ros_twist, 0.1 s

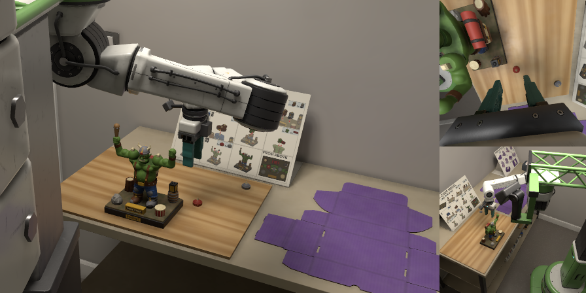R 652 -223 998, 0 0 -100, 93 -38 0, 46. Base. Camera -626 -253 1651, 90 -3 -43, 0 -100 7

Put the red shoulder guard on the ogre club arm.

twist: {linear: {x: 0.008, y: -0.054, z: -0.210}, angular: {x: 0.00, y: 0.00, z: 0.00}}
gripper: {position: 0.046}
cmd_vel: {linear: {x: 0.000, y: 0.000}, angular: {z: 0.00}}
